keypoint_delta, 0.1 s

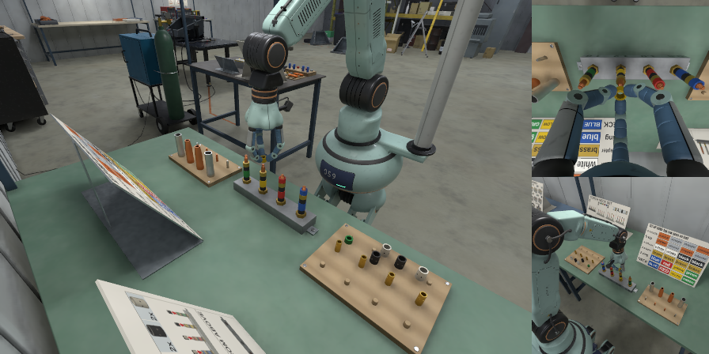R -2 347 614, -1 100 0, 27 0 -96, 12, tips 0 -15 146, 13 7 146, -12 7 146. Base. Camera 496, 1 56 83, 100 -2 0

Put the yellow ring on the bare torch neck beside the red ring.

R500504499504500487497500511t500512494i486491491m515491491 B500500500
